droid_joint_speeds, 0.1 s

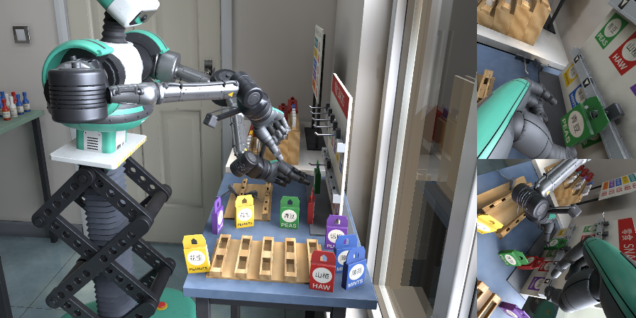R joints 112 71 -106 110 118 -47 -78, 511 -199 237, 49 4 -87, -10 99 -1, 5, tips 15 32 125, 15 61 126, 7 43 74, -10 40 66, -21 39 60. L joints 82 2 -116 75 29 -103 -149, 585 48 81, 91 4 -41, 11 -99 13, 48, tips 15 -4 125, 15 -89 126, 7 -44 74, -10 -41 66, -21 -39 59. Torso joints 255. Base. Camera 528 -1213 583, -11 94 -33, 99 11 0

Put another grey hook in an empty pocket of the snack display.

[0.00, 0.00, 0.00, 0.00, 0.00, 0.00, 0.01, 0.94, 0.000, 0.000, 0.000, 0.000, 0.000, 0.000, 0.000, 0.000, 0.000, 0.000, 0.000, 0.000, 0.000, 0.000, 0.000, -0.10, 0.29, 0.49, 0.55, 0.25, -0.20, 0.62, 0.50, 0.000, 0.000, 0.000, 0.000, 0.000, 0.000, 0.000, 0.000, 0.000, 0.000, 0.000, 0.000, 0.000, 0.000, 0.000, 0.000, 0.000, 0.000, 0.00]
